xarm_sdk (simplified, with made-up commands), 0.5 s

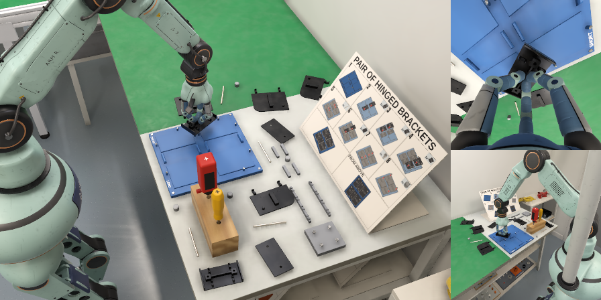R 482 122 880, 0 0 -100, -49 87 1, 2, tips 0 -10 147, 6 5 146, -7 5 146. Base. Camera 194 -923 1927, 23 63 -74, 94 -34 -1
arm.set_servo_cartesian([482.0, 122.1, 879.8, 179.7, -0.1, -151.0])
arm.set_gripper_position(11)
arm.move_thumb(0.0, -10.0, 147.0)
arm.move_index(6.5, 5.0, 146.3)
arm.move_middle(-6.8, 5.1, 146.2)
base.move(0.0, 0.0, 0.0)

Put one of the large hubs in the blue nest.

arm.set_servo_cartesian([534.5, 68.9, 869.1, 179.8, -0.3, -179.7])
arm.set_gripper_position(0)
arm.move_thumb(0.0, -3.7, 144.2)
arm.move_index(1.0, 0.7, 143.1)
arm.move_middle(-1.5, 0.6, 143.1)
base.move(0.0, -0.1, 0.0)
